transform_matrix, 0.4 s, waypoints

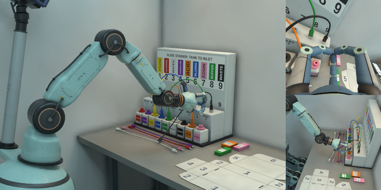R 702 -140 211, 97 -11 -23, -12 -99 -1, 5, tips 0 -11 132, 9 5 132, -9 5 133. Base. Camera -595 -1218 610, 63 75 -21, 76 -65 0
matrix: 0.231 -0.117 0.966 0.702 -0.037 -0.993 -0.112 -0.140 0.972 -0.010 -0.233 0.211; gripper: 0.005; thumb: 0.000 -0.011 0.132; index: 0.009 0.005 0.132; middle: -0.009 0.005 0.133
base: 0.000 0.000 0.000

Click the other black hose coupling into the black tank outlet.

matrix: 0.243 -0.108 0.964 0.679 -0.034 -0.994 -0.103 -0.144 0.970 -0.007 -0.245 0.211; gripper: 0.006; index: 0.010 0.005 0.133; middle: -0.010 0.005 0.133
